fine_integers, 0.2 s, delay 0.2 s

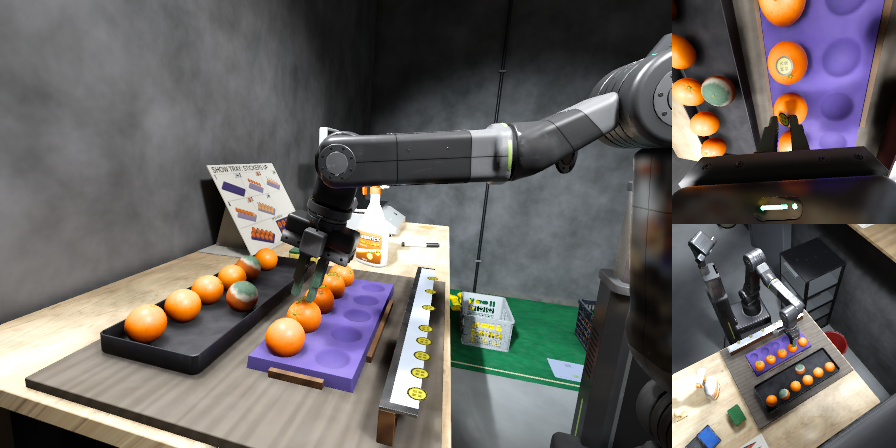R 124 -564 96, 2 -26 -97, -8 96 -26, 16. Base. Camera 628 -317 319, -91 -36 -19, -37 93 5
12422,-56353,9583,-1331,31063,-4091,1567,0,0,0

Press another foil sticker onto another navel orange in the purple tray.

12331,-56077,9466,-1339,31123,-3479,1567,-14,-7,2
